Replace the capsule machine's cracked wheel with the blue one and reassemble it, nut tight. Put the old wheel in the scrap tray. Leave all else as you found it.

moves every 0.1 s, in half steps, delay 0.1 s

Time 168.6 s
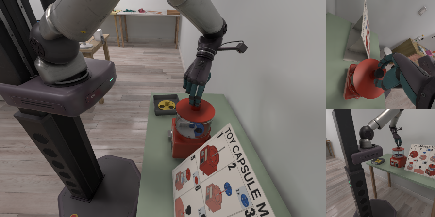C538 R533578367500600500472500404041t515519624i523574625m507575626r490540566l478539560e489485334

R497498500500366500500
R497498500500366500500
R497498500500368500500e423466440
R497498500500368500500
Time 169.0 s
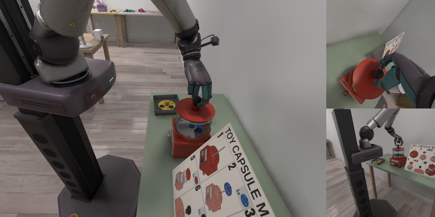C538 R533578367499600500553500415041t515519624i523574625m507575626r490540566l478539560e478477327

R497498500501368499500
R496498499501366499500e400496414
R497498497501376499500
R497498497501396499500
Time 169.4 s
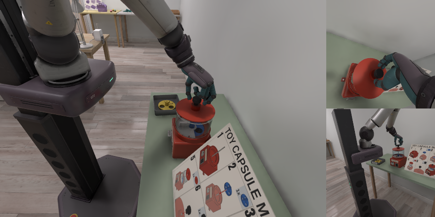C538 R532579367499600499598501481041t515519624i523574625m507575626r490540566l478539560e462475313

R499498499503416500500
R500498500503426500500e463490491
R501496499503444500500e476486503
R503496497503468497500
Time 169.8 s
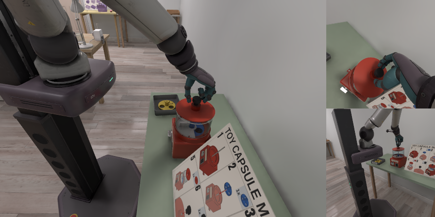C538 R532579367499600499596501529041t515519624i523574625m507575626r490540566l478539560e454474310

R501496499
hold
R499498499500500500500t500505500i500496500m500494500
hold
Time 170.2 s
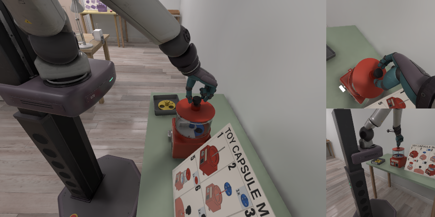C538 R533578367500600500594500534039t515520624i523574625m507574626r490540566l478539560e453473310

Ri500496500m500494500
R499500501t500504500i500496500m500494499
Rt500504500i500496500m500494500
Ri500496500m500495500
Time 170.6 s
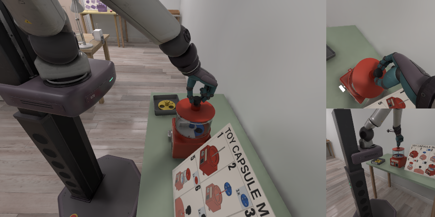C538 R533578367500600500594500534027t515524624i523568625m507566625r490540566l478539560e453473310

Rt500499500i500496500m500495500
Ri500496500m500500499
Rt501507499i500499500m500497499
Rt502518496i499496498m499493497r500501498l501501498
Rt503525493i499492497m499489496r500500497
Rt502519495i499493498m499491497l501501497
